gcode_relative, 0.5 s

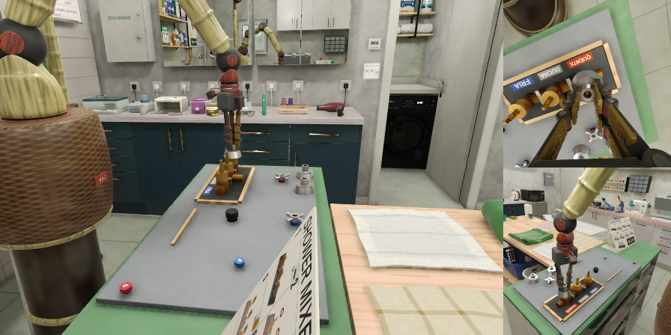R 544 266 1011, 0 0 -100, 33 95 0, 21. Base. Camera 778 -817 1307, -14 93 -33, 99 14 -2

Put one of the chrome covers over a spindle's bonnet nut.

G91 G1 X-0.5 Y-0.5 Z-20.2 A0.0 B0.0 C0.0 S15.2
